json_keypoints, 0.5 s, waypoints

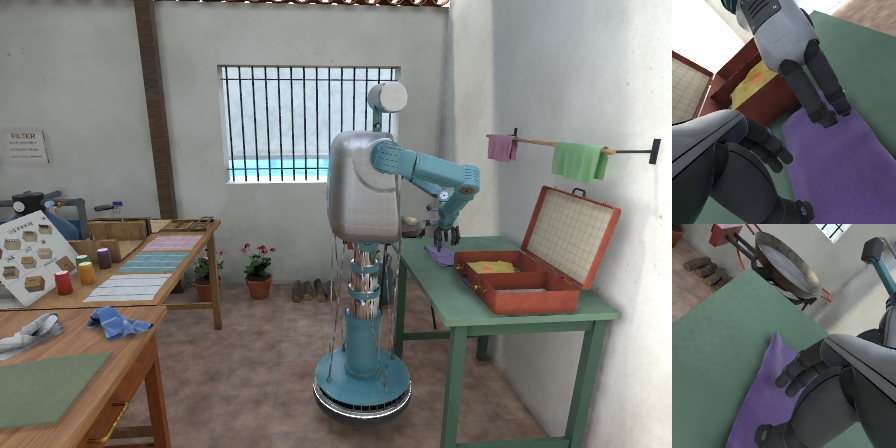R 362 92 71, -1 0 -100, 18 98 0, 44, tips 15 17 124, 21 77 125, 4 76 125. L 447 168 72, -1 0 -100, -19 98 0, 44, tips 15 -17 124, 21 -76 126, 4 -77 125. Base. Camera -260 -1624 682, 8 96 -27, 100 -8 0
{"right": {"points": [362.5, 92.0, 190.6, 356.1, 60.6, 70.6, 367.6, 123.5, 70.6], "thumb": [15.0, 17.4, 124.1], "index": [20.9, 76.5, 125.4], "middle": [4.0, 76.2, 125.1]}, "left": {"points": [448.0, 168.2, 192.3, 440.7, 199.4, 72.3, 453.1, 136.4, 72.3], "thumb": [15.1, -17.2, 124.3], "index": [21.1, -76.2, 125.6], "middle": [4.3, -76.7, 125.3]}, "base": [0.0, 0.0, 0.000]}

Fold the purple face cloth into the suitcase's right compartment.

{"right": {"points": [365.3, 128.6, 166.4, 365.5, 96.4, 46.4, 366.0, 160.2, 46.3], "thumb": [15.0, 17.5, 124.1], "index": [20.9, 76.3, 125.4], "middle": [4.0, 76.1, 125.1]}, "left": {"points": [445.6, 131.7, 166.2, 444.7, 163.6, 46.2, 445.5, 99.5, 46.3], "thumb": [15.0, -17.4, 124.3], "index": [21.2, -76.0, 125.6], "middle": [4.3, -76.6, 125.3]}, "base": [-0.1, 0.2, 0.000]}
